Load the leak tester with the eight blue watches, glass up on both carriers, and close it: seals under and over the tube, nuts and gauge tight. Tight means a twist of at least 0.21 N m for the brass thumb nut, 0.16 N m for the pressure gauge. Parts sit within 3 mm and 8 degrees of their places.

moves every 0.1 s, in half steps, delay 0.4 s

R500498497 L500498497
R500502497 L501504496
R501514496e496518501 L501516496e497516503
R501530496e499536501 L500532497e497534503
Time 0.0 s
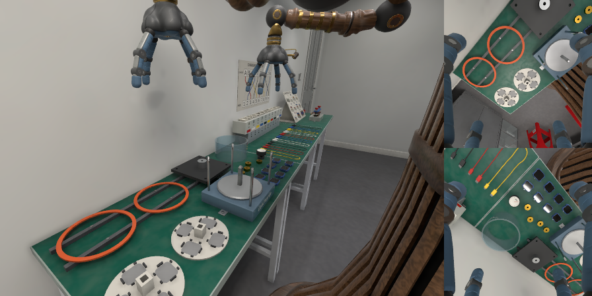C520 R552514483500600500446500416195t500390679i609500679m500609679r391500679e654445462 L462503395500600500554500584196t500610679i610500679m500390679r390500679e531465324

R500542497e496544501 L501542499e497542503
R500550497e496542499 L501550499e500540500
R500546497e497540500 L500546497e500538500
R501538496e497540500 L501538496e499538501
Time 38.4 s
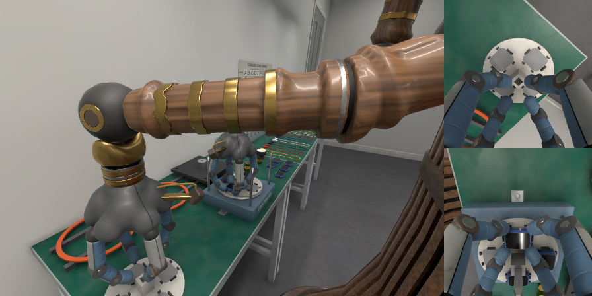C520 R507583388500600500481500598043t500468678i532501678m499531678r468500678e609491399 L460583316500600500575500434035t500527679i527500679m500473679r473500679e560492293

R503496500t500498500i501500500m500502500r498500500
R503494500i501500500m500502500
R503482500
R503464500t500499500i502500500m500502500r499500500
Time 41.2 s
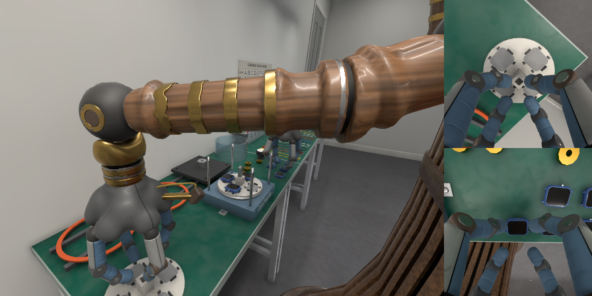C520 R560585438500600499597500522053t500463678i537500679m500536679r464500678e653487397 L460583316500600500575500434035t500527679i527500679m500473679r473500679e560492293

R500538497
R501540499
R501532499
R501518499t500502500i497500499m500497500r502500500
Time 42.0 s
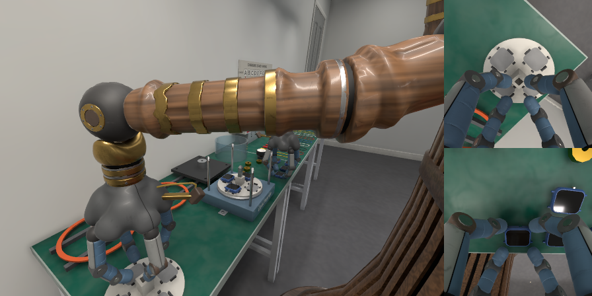C520 R560595437501600500597499523053t500463678i537500679m500536679r464500678e649488398 L460583316500600500575500434035t500527679i527500679m500473679r473500679e560492293

Rt500505496i490499494m499488494r511501494
Rt500506496i488500494m500486494r512500494
Rt500506497i490500496m500487495
Rm500488495r511500495
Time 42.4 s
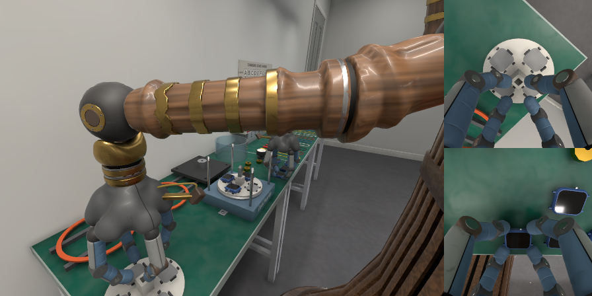C520 R560596437501600500597499523046t500468679i532501679m501534680r467499679e648488398 L460583316500600501575500434035t500527679i527500679m500473679r473500679e560492293

Rr511500496
hold
hold
R501504501
R501488499501498501500
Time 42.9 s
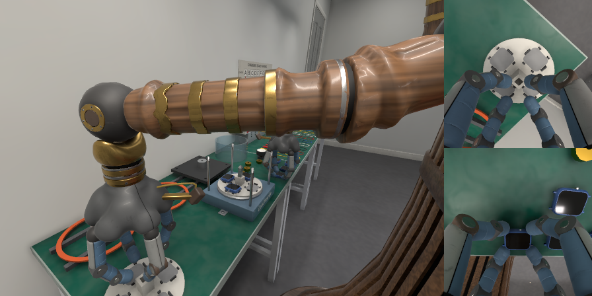C520 R560596437501600500597499523044t500469677i531500678m500532678r468500678e649489398 L460583316500600500575500434035t500527679i527500679m500473679r473500679e560492293

R501464499501492501500
R503428500500470500500i490502496r511499496e527492510
R503402500500444500500e534490520
R501392499500420500500e532490527
R501390499499404499500e528490537
R499396496499396499500e520492543
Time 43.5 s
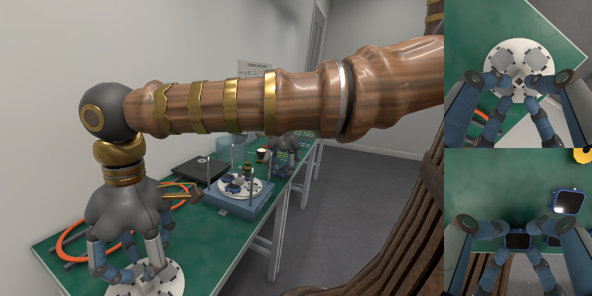C520 R560591437500600501596500529044t500468678i531499678m500532678r468499678e652488398 L460583316500600500575500434035t500527679i527500679m500473679r473500679e560492293

R493406490499396499500e510494547
R480424474500396497500m501490496r511499495e495498549
R465442456500394497500e477502548
R454462442499396499500e463506542
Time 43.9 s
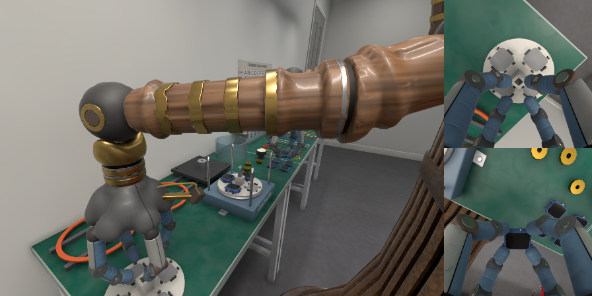C520 R560567437499600501559500581044t500468678i531500678m500532678r468499678e660485406 L460583316500600500575500434035t500527679i527500679m500473679r473500679e560492293

R448480433499398499500e455510536
R448492430500396500500e447512529
R445498428500396500500e442512521
R442500425499398499500e432514511
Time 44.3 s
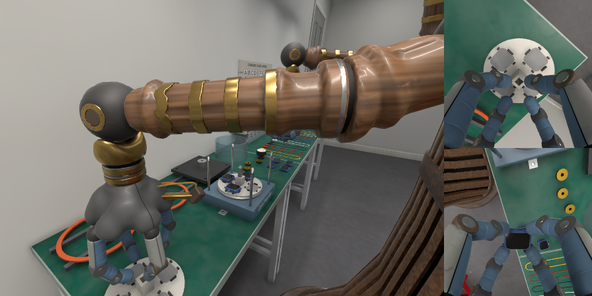C520 R555551430500600501482499598044t500468678i531500678m500532678r468499678e657485416 L460583316500600500575500434035t500527679i527500679m500473679r473500679e560492293

R438504420499400499500e426516497
R434514413499404501500e424516480
R433528412499414501500e424514466
R445550428500442500500m502489496
